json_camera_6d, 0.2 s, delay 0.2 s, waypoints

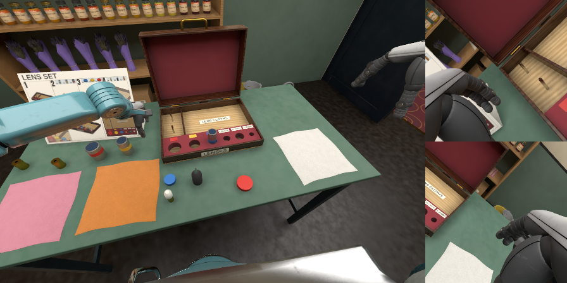R 369 -102 365, 0 64 77, -14 -76 64, 96, tips 15 -12 123, 21 106 124, 4 106 125. L -259 -57 616, 1 64 77, 17 76 -63, 66, tips 15 -6 124, 21 -87 126, 4 -87 126. Base. Head -8 50. Camera 584, 0 -64 -77
{"right": {"position": [0.369, -0.102, 0.365], "rotation": [-0.990, 0.107, -0.091, -0.141, -0.758, 0.637], "gripper": 0.096, "thumb": [0.015, -0.012, 0.123], "index": [0.021, 0.106, 0.124], "middle": [0.004, 0.106, 0.125]}, "left": {"position": [-0.259, -0.057, 0.616], "rotation": [0.985, -0.135, 0.105, 0.171, 0.756, -0.632], "gripper": 0.066, "thumb": [0.015, -0.006, 0.124], "index": [0.021, -0.087, 0.126], "middle": [0.004, -0.087, 0.126]}, "base": [0.000, 0.000, 0.000], "head": [-0.141, 0.871]}

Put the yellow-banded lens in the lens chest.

{"right": {"position": [0.369, -0.102, 0.365], "rotation": [-0.990, 0.107, -0.091, -0.140, -0.758, 0.637], "gripper": 0.096, "thumb": [0.015, -0.012, 0.123], "index": [0.021, 0.106, 0.124], "middle": [0.004, 0.106, 0.125]}, "left": {"position": [-0.306, -0.053, 0.614], "rotation": [0.977, -0.168, 0.133, 0.214, 0.750, -0.626], "gripper": 0.066, "thumb": [0.015, -0.006, 0.124], "index": [0.021, -0.087, 0.126], "middle": [0.004, -0.087, 0.126]}, "base": [0.000, 0.000, 0.000], "head": [-0.131, 0.873]}
